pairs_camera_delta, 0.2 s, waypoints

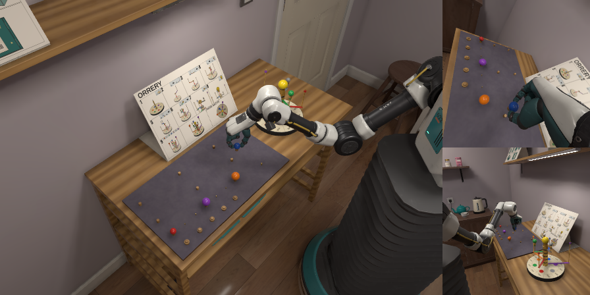R 57 -9 1295, -1 66 75, -99 12 -11, 11, tips 15 28 124, 16 63 125, 7 45 62, -10 42 56, -22 42 51. Base. Camera 1902, 0 -67 -75

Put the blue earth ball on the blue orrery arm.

position x=+40 y=-94 z=+30 rotation rx=-0.1 ry=-2.4 rz=-2.9 grip=-11 thumb thumb_x=+1 thumb_y=+14 thumb_z=-4 index index_x=+2 index_y=-13 index_z=-4 middle middle_x=+0 middle_y=+0 middle_z=+0 ring ring_x=+0 ring_y=+0 ring_z=+0 little little_x=+1 little_y=-1 little_z=+1 | base forward=+0 left=+0 turn_left=+0.0
